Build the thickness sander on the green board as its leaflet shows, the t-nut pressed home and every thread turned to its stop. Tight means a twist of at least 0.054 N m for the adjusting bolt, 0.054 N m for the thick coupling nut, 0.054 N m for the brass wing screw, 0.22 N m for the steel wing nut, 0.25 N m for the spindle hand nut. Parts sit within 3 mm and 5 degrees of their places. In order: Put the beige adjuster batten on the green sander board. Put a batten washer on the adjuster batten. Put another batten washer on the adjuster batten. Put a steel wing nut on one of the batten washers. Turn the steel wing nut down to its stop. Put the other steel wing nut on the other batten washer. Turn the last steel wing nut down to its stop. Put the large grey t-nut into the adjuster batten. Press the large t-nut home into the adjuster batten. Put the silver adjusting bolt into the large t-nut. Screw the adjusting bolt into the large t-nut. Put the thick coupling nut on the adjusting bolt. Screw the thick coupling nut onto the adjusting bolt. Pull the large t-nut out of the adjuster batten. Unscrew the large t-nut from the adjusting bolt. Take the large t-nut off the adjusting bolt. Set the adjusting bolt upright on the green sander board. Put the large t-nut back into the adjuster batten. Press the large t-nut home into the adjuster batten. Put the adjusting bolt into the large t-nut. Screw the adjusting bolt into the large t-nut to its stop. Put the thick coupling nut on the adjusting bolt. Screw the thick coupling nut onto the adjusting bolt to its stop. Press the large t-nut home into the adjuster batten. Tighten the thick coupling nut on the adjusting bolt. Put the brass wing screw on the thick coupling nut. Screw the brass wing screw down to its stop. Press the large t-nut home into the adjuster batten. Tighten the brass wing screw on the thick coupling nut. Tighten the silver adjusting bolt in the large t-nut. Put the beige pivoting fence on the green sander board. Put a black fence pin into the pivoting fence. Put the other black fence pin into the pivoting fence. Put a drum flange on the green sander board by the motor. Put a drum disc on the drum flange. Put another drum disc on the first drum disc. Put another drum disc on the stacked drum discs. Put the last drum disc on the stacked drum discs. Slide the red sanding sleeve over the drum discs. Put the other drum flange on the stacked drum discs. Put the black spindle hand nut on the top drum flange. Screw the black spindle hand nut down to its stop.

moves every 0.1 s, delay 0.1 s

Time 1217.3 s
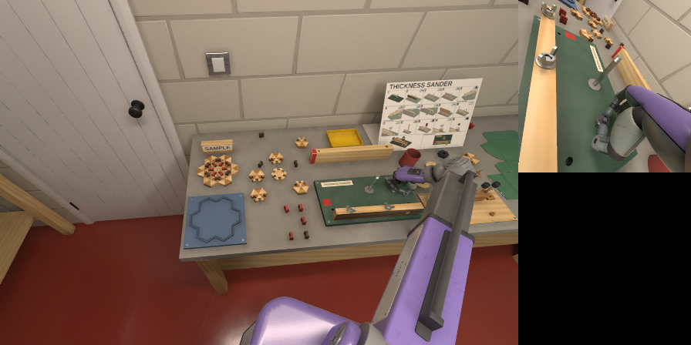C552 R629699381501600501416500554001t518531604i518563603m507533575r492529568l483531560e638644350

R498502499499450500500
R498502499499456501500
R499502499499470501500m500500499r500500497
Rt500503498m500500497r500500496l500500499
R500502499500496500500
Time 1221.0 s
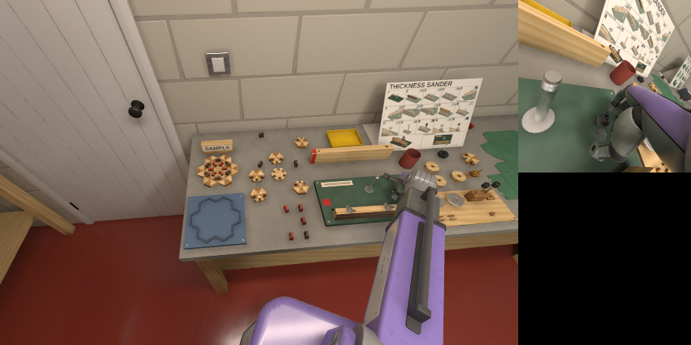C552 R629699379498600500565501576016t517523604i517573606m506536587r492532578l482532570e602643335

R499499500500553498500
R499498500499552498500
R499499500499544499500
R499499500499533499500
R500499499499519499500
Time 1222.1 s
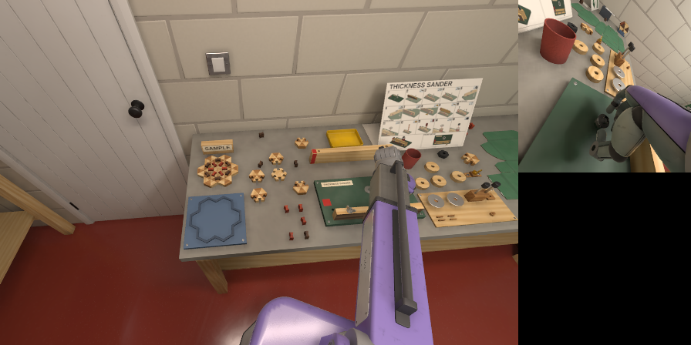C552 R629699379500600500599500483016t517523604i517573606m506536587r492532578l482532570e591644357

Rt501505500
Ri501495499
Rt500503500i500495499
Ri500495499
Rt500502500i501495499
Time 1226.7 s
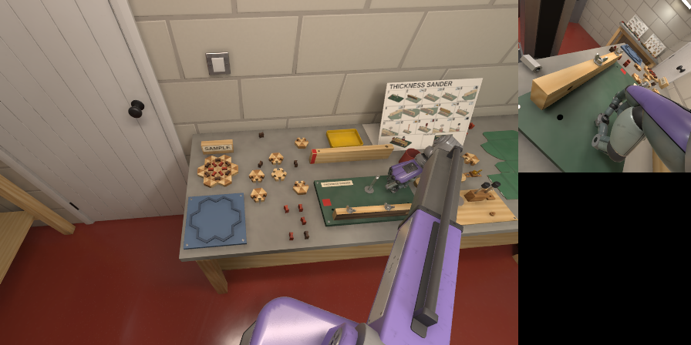C552 R628698381499600501403500476000t518533603i519563604m507533573r492530566l483531559e640644371

hold
Ri501496499l501500500
R500501499t500501500i500499500r500500499l501500500
Rt500499500i500501500r500500501l500500501
Rr500500501l500500501
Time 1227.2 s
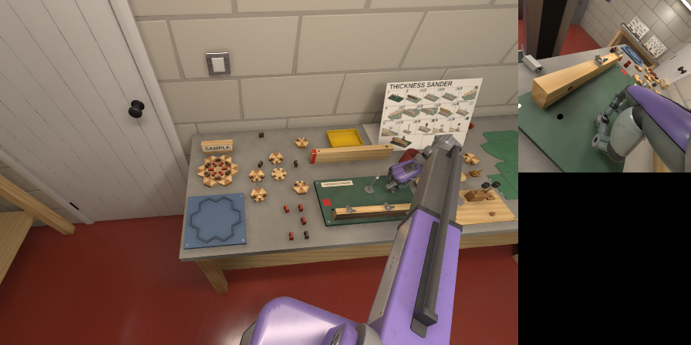C552 R628698381499600500403499475000t518533603i519563604m507533573r492530566l483531559e640644372

Rt500498500i500502500r500500499
R500500499t500498500r500500499
Rt500496500i499505501
Rt499493502i498509502m500501505r499500503l500500502
Rt499493502i498510502m500502508l499501504
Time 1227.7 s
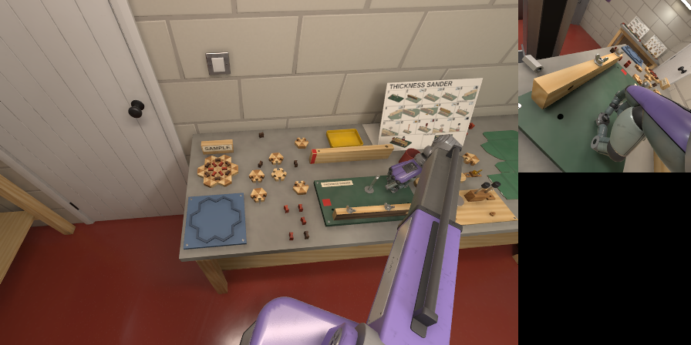C552 R628698381499600500403499475004t518530603i519565603m507533573r492530567l483531559e640644372

Rt499496500m500502510r499500503l500501508
Ri500501500m500502507r500501503l500501505
Ri500498500m499502505r500501503
R500499498501510500500m499501503r500501503l500501502
R500500497500527500500r500501503l500501502
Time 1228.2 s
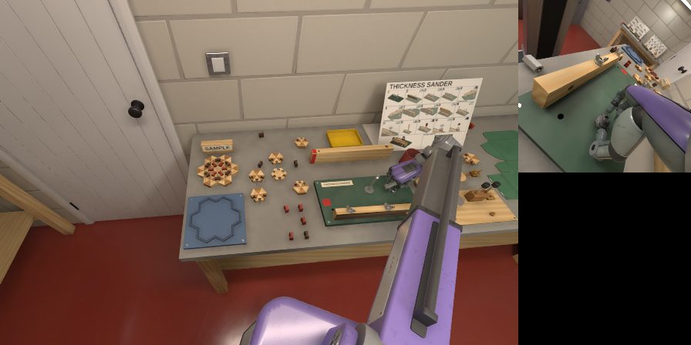C552 R628699381499600500403499475016t517523604i517573605m507536584r492530573l482532566e640644371

R501500497500544500500r500501503l500501502
R501499498500554500500m500500501
R502499498501559500500r500500502l501500503
R501499498501559500500
R501499497501560499500l500500501
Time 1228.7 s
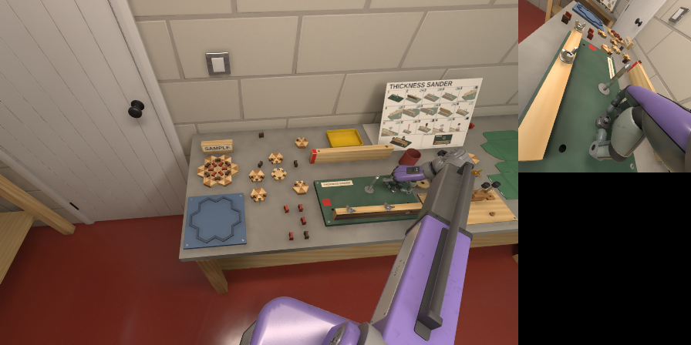C552 R629699381500600499411500545015t517523604i517572605m506536586r492531577l482533568e639644353

R500499497501560499500l500500501
R500499498501560499500
R500499498501559499500
R500498498501557499500
R499498498501555499500
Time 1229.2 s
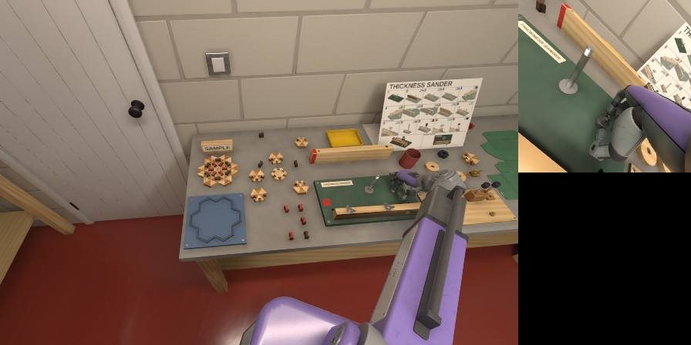C552 R629699380499600499493501600015t517523604i517572605m506536587r492531578l482532570e620643334

R499498498501552499500
R498499499500551499500
R499499499500550498500
R499499499499553498500
R499499499499556498500
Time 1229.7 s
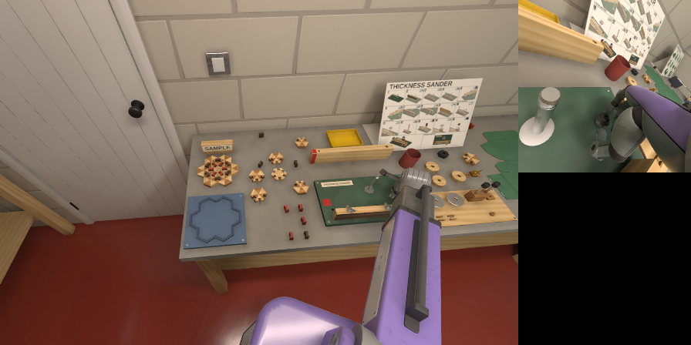C552 R629699379498600500575501566015t517523604i517572605m506536587r492531578l482532570e599643337

R499498500499559498500
R499498500499560499500
R499499500499560499500
R499499500499560499500
R499499501499560500500
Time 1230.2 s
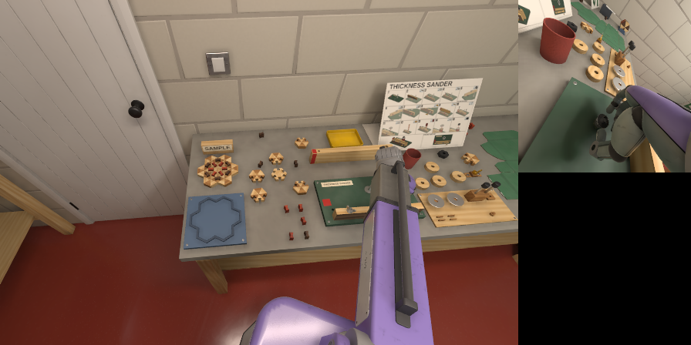C552 R628699379499600501596501473015t517523604i517572605m506536587r492531578l482532570e592643359

R499499501499559500500
R500499501498552501500
R500499500498542501500
R500498500499527501500
hold
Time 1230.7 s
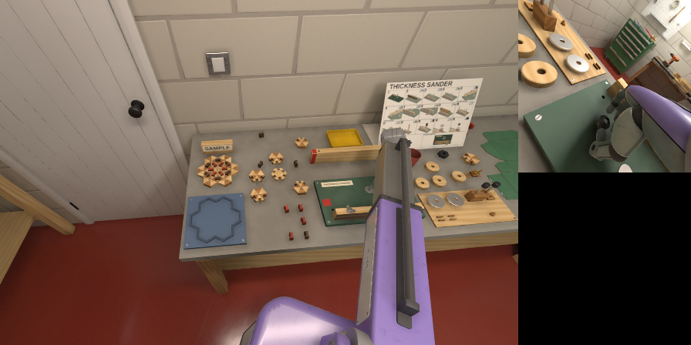C552 R628699379500600501537501407015t517523604i517572605m506536587r492531578l482532570e604644380

hold
hold
hold
Rt500502500i500497500
R499499499t500505500i500495500
hold
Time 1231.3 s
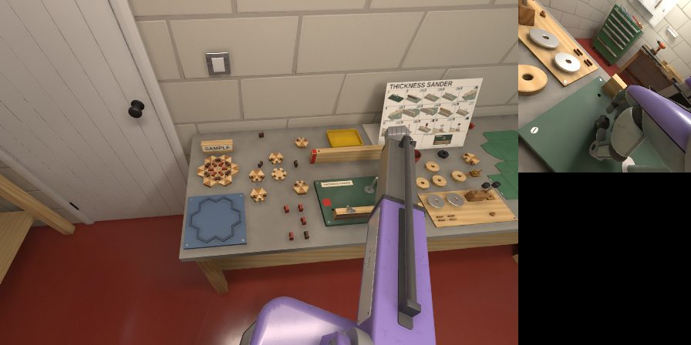C552 R628699379500600501527501404014t517524604i517571605m506536587r492531578l482532570e607644382

Ri501495499
Rt500502500i501495499
Ri501495499
Rt500502500i500495499
Rt500498500i500496499
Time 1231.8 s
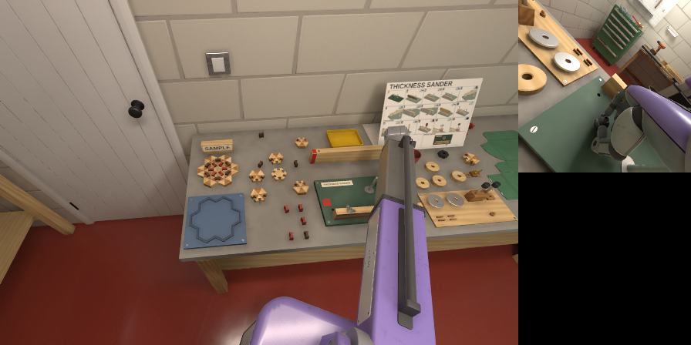C552 R627699379500600500527501404006t517529604i518564605m506536587r492531578l482532570e606644382

Rt500500499i500499500
R500500499t501503499i501498499m500499497r500499496l501499498
R500501499i501498499m501498496l501499496
Rt500504499i500496498m501498496r500499496l502499496
Rm500498496r500499496l502499496
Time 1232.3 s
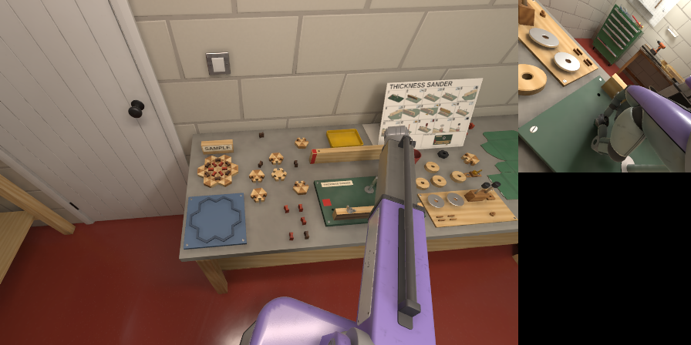C552 R627699379500600501527501404003t518530604i519562604m507534584r492531575l482531567e607644382

Rm500498496r500499496l501499496
Rt500503499m500499496r500499496
Ri501496499m500499496r500499496l501500497
Rm500499496r500499496l501500497
R501502499500498500500t500503498m500499496r500499496l501500497
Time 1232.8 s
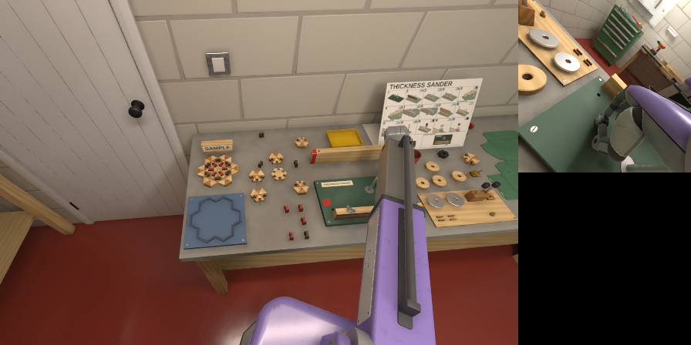C552 R627698380500600501527501404001t518532604i519562604m507532578r492529570l483530561e607644382

R501502499500486500500m500499496r500499496
R501502498500471500500m500500497r500500496l500500498
R501502498500457500500
R501502498500449500500m500501498l500501499
R501502499500446500500m500501498r499500497
